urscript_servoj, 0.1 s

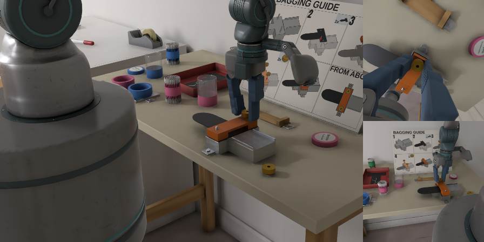R joints 13 42 120 0 18 163, 476 -102 63, 0 0 -100, 7 -100 0, 26. Torso joints 255. Camera -360 -749 514, 63 67 -40, 71 -70 -6
servoj([0.2256, 0.7319, 2.0951, 0.0046, 0.3105, 2.8422])
rq_move(181)
set_torso([0.255])

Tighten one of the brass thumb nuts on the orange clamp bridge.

servoj([0.2262, 0.7326, 2.0942, 0.0052, 0.3118, 2.8411])
rq_move(138)
